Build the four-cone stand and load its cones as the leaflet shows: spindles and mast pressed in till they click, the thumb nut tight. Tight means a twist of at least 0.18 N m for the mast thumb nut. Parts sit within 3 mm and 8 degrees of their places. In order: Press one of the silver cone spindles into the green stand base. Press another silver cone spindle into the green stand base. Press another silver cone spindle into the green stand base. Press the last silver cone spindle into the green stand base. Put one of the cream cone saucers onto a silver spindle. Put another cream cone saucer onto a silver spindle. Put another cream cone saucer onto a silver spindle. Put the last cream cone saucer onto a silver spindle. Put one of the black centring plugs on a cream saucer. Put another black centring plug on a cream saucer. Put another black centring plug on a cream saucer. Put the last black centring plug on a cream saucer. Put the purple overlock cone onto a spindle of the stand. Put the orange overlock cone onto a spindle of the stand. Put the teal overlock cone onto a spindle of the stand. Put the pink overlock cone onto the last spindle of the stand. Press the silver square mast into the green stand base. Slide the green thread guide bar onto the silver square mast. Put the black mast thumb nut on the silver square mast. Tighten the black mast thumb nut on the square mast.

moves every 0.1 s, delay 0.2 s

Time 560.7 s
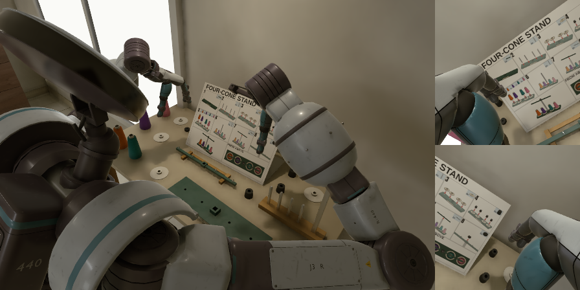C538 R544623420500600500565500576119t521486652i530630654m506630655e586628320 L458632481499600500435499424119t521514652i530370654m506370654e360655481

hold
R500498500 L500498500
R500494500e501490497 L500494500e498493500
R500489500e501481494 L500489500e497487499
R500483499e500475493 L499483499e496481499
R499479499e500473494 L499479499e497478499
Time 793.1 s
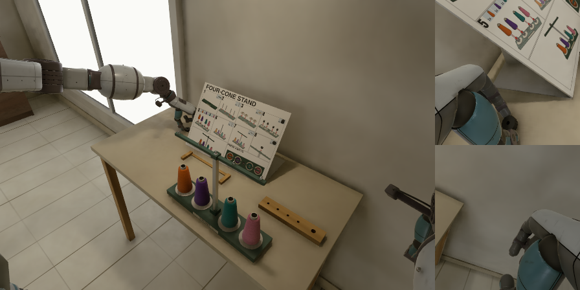C538 R613634334500600500580500561020t524530633i525587635m509554593e528564224 L462691530500600500401500489009t521463653i523420654m509446590e348598472

L480466481500502500500t501490498m500500496e464474505
L475465471500503500500m500500496
L475465465499504500500
L477467461499505500500m500500496
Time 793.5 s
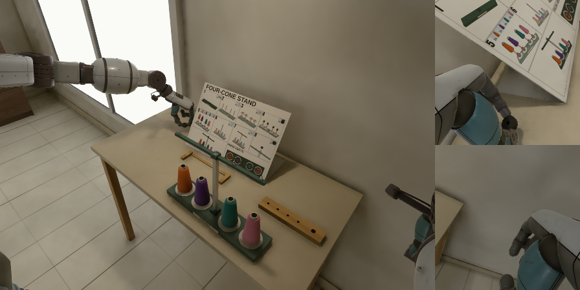C538 R613634334500600500580500561020t524530633i525587635m509554593e528564224 L458681526499600501401500490009t521462653i523420654m509446586e339591473

L481467460499505500500
L485468458499505500500m500499497
L488468457498505501500
L491468456498505501500
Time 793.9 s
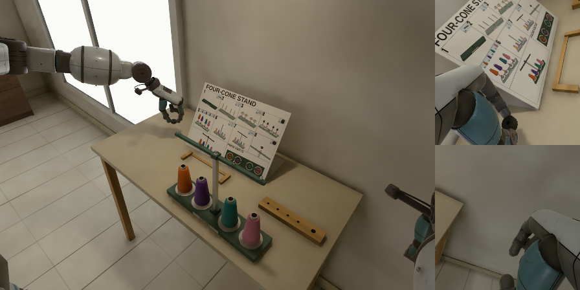C538 R613634334500600500580500561020t524530633i525587635m509554593e528564224 L448667511500600502400500496009t521462653i523420654m509446581e322580473

L494467455499505500500m500499499
L496468454499505500500
L498468455499504500500
L501467455499504500500
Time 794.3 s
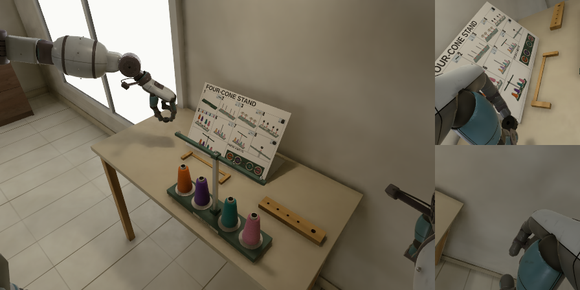C538 R613634334500600500580500561020t524530633i525587635m509554593e528564224 L444653493500600501400500503009t521462653i523420654m509445579e312571471

L503467455499505500500
L506468455498505500500
L508468455498505501500e504494503
L510467456499505501500
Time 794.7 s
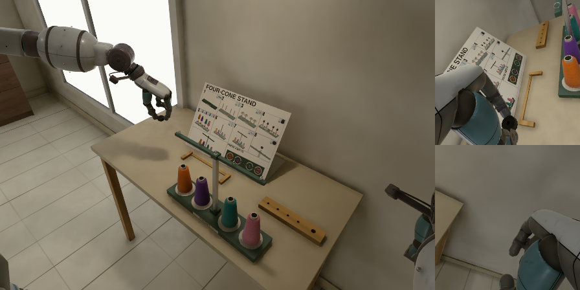C538 R613634334500600500580500561020t524530633i525587635m509554593e528564224 L444639474500600502400500509010t521462653i523420654m509444579e307565470

L512467456499505500500
L514469456499505500500
L516470457499504500500
L519470458500504500500
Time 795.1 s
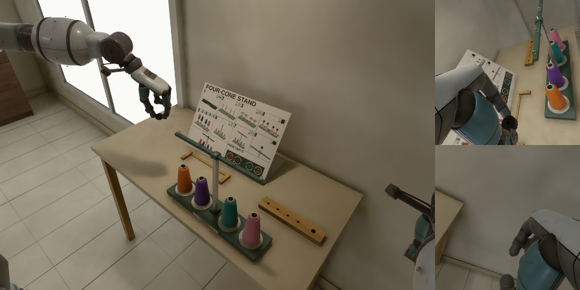C538 R613634334500600500580500561020t524530633i525587635m509554593e528564224 L447626455500600501401500516010t521462653i523420654m509444579e309564471

L521470458500505500500
L523471458499505500500e541510512
L525472459499505500500
L528474460499504500500
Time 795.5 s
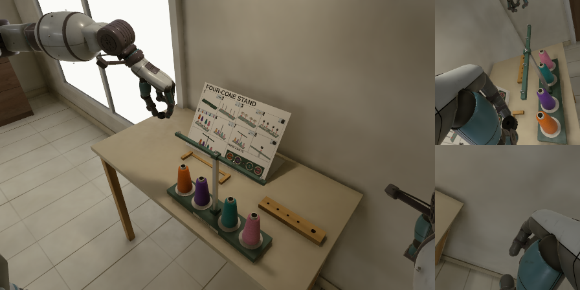C538 R613634334500600500580500561020t524530633i525587635m509554593e528564224 L454613437500600501402500522010t521462653i523420654m509444579e321568475

L530475460499504500500
L534478462500505500500
L537481464500505500500
L541487466500504500500e567505501
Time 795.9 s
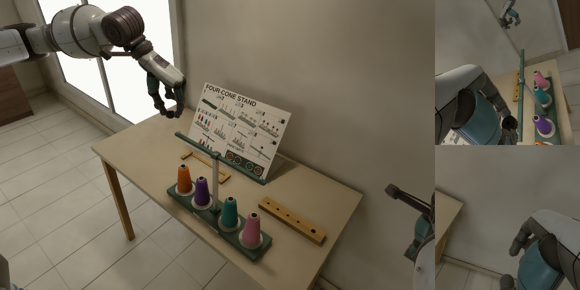C538 R613634334500600500580500561020t524530633i525587635m509554593e528564224 L465602420500600500404500528010t521462653i523420654m509444579e342573479

L544494469500504500500e564504497
L545507475500505500500
L544519482500505499500
L534534490500504499500
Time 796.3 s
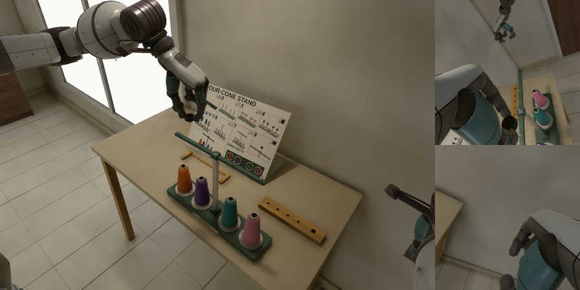C538 R613634334500600500580500561020t524530633i525587635m509554593e528564224 L482596406499600500406499534010t521462653i523420654m509444579e371576479

L523541496500503499500
L511537500500502499500
L504528500
L500515501
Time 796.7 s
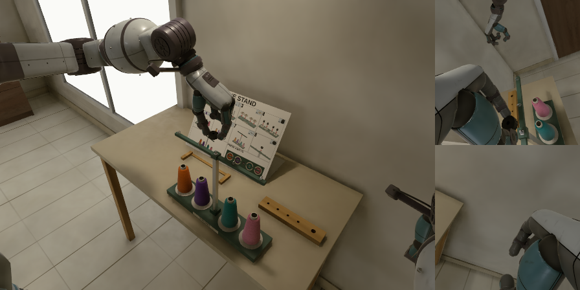C538 R613634334500600500580500561020t524530633i525587635m509554593e528564224 L497608400499600500408499540010t521462653i523420654m509444579e385583475

hold
hold
hold
hold
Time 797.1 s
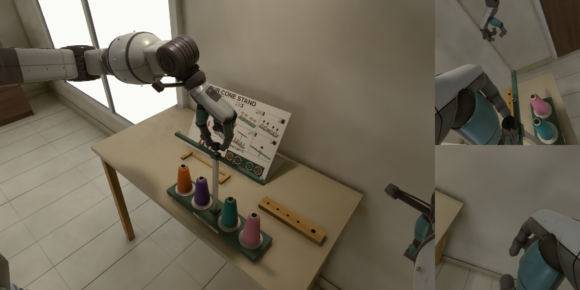C538 R613634334500600500580500561020t524530633i525587635m509554593e528564224 L498615400500600500409500541010t521462653i523420654m509444579e384587474

L500501501
L500502502
L500504502
L500505501
L500506500
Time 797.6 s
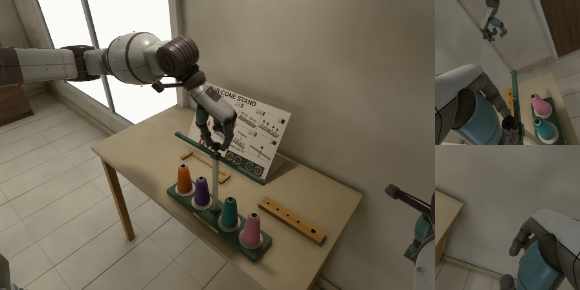C538 R613634334500600500580500561020t524530633i525587635m509554593e528564224 L498616400500600500409500541010t521462653i523420654m509444579e383587474

L500506500
L500506500
L500505500
L500503500t502490497i501511497
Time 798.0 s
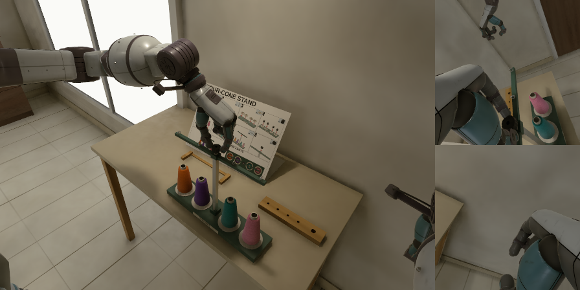C538 R613634334500600500580500561020t524530633i525587635m509554593e528564224 L498618400500600500409500541010t521462653i523420654m509444579e383588473

L500500500
hold
hold
hold
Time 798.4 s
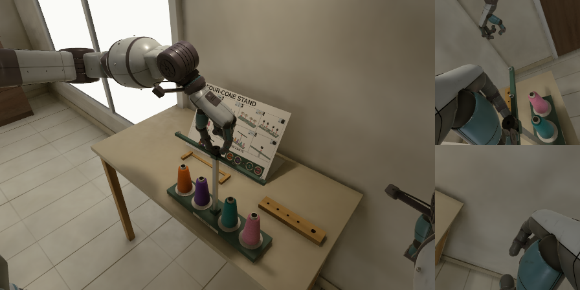C538 R613634334500600500580500561020t524530633i525587635m509554593e528564224 L498619400500600500409500541010t522462653i523420654m509444579e382589473

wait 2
Lt501491498i501508498m500500501
Lt500500499i500500499m500500502
Lt500505500i500495500m500500503
Lm500500503
Lm500500503
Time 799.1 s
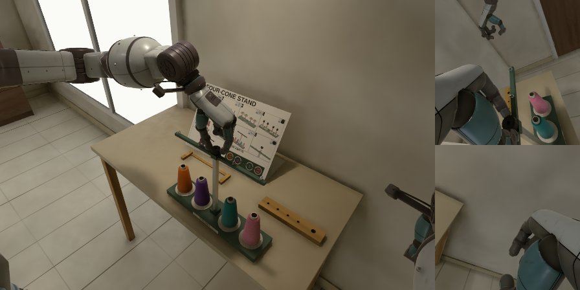C538 R613634334500600500580500561020t524530633i525587635m509554593e528564224 L498619400500600500409500541012t522464652i523419654m509444580e382589473

Lm500500503
hold
Lt500498500i500502500m500500502
Lt501493499i501507499
Lt501488498i501512498
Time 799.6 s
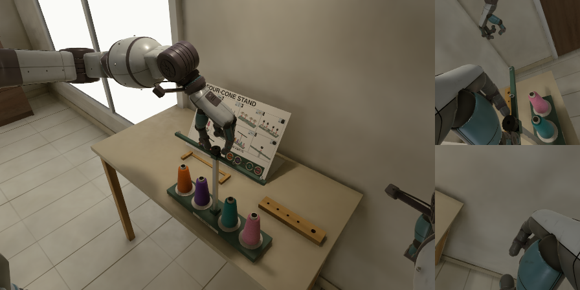C538 R613634334500600500580500561020t524530633i525587635m509554593e528564224 L498619400500600500409500541017t522467653i523415654m509444584e382589473

Lt501488498i501512498m500500501
Lt498490498i502511498
Lt497490498i503511498m500500501
Lt496489498i505511498
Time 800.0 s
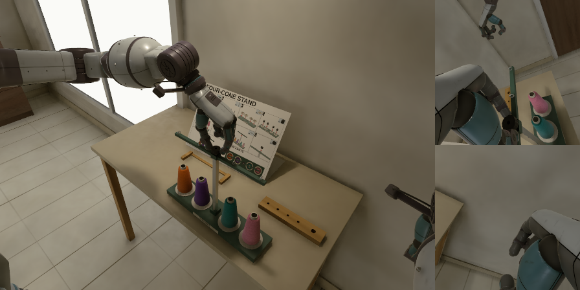C538 R613634334500600500580500561020t524530633i525587635m509554593e528564224 L498619400500600500409500541010t522463652i523420654m509445586e382589473

Lt495488498i505511497
Lt495487498i506512497
Lt496486498i505513497m500500501
Lt497485498i504514497
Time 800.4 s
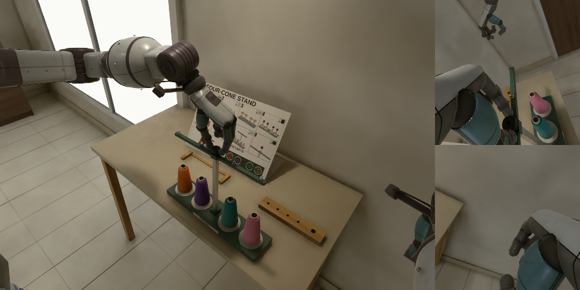C538 R613634334500600500580500561020t524530633i525587635m509554593e528564224 L498619400500600500409500541009t517462653i528421655m509445587e382589473

Lt499485498i502514497
hold
Lt496499500i502501500
Lt496502500i504498500
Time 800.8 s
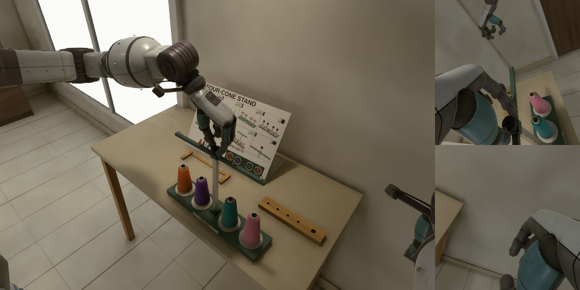C538 R613634334500600500580500561020t524530633i525587635m509554593e528564224 L498619400500600500409500541001t508456653i538425655m509445587e382589473

L501501501t497504500i502497500
Lt504507500i497494500
Lt512509500i489491500
Lt516508500i484492500
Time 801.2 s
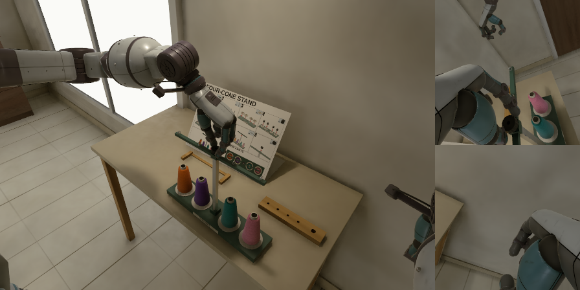C538 R613634334500600500580500561020t524530633i525587635m509554593e528564224 L498619400500600500409500541001t503457653i542425655m509445587e382589473

Lt513504499i487497499
Lt508498499i493503499
Lt504491498i499509498
Lt502488498i501512498
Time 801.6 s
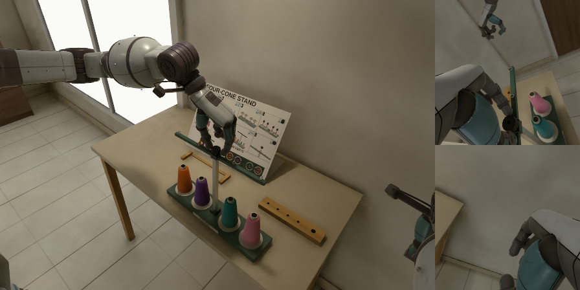C538 R613634334500600500580500561020t524530633i525587635m509554593e528564224 L498619400500600500409500541015t519465653i526416655m509445587e382589473

Lt499489498i501511498
Lt498490498i502511498
Lt497489498i504511498
Lt496488498i505511497
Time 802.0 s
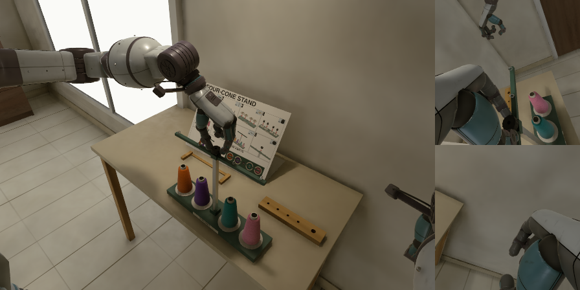C538 R613634334500600500580500561020t524530633i525587635m509554593e528564224 L498619400500600500409500541010t521462653i524420654m509445587e382589473

Lt496487498i506512497
Lt496486498i506513497
Lt497486498i504514497
Lt498486498i502514497
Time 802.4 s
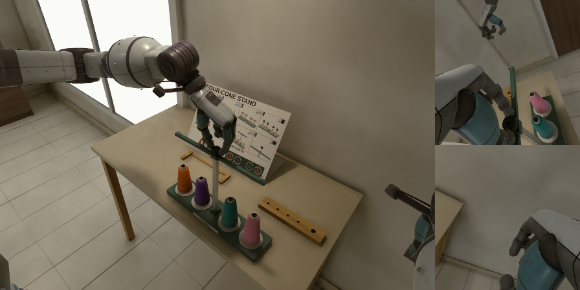C538 R613634334500600500580500561020t524530633i525587635m509554593e528564224 L498619400500600500409500541007t514461653i531421655m509445587e382589473

Lt501487498i500513497
Lt497498500i503503500
Lt496501500i504499499
Lt496502500i504498499
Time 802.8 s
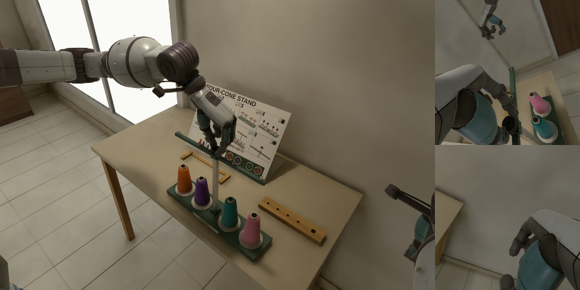C538 R613634333500600500580500561020t524530633i525587635m509554593e528564224 L498619400500600500409500541000t506455653i538426655m509445587e382589473

Lt501505500i499495500
Lt509509500i492492500
Lt515509500i485492500
Lt515507500i485494500
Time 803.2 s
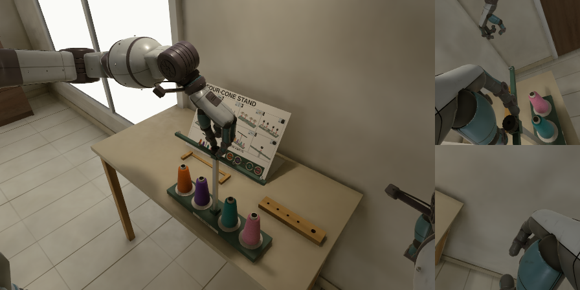C538 R613634334500600500580500561020t524530633i525587635m509554593e528564224 L498619401500600500409500541005t505459653i540423654m509445587e382589473

Lt510501500i491500500
Lt505493499i497507499
Lt502488498i500512498
Lt499489498i501512498
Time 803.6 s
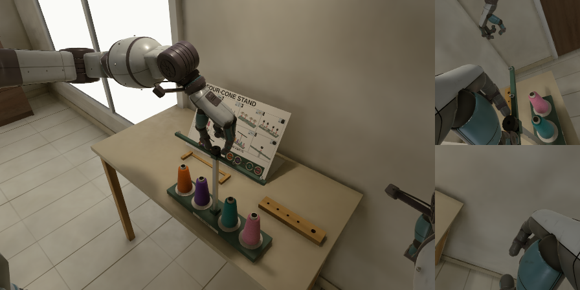C538 R613634334500600500580500561020t524530633i525587635m509554593e528564224 L498619400500600500409500541014t521465653i524417654m509445587e382589473

Li502511498
Lt498489498i504511498
Lt497489497i505511497
Lt496488497i506512497
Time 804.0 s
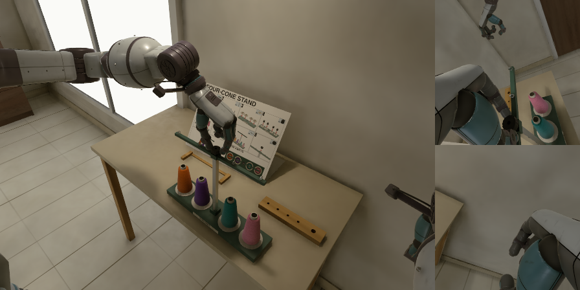C538 R613634334500600500580500561020t524530633i525587635m509554593e528564224 L498619400500600500409500541010t521463653i524420655m509445587e382589473

Lt496486498i505513497
Lt496485498i504513497
Lt498485498i503513497
Lt500486498i502513497
